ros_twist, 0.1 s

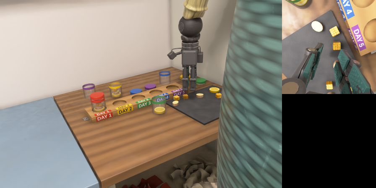R 637 -366 79, 1 1 -100, 62 -79 0, 36. Base. Camera 16 326 447, 74 -54 -40, -61 -79 -8

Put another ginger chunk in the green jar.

twist: {linear: {x: -0.022, y: -0.154, z: -0.048}, angular: {x: 0.00, y: 0.01, z: 0.15}}
gripper: {position: 0.034}
cmd_vel: {linear: {x: 0.000, y: 0.000}, angular: {z: 0.00}}
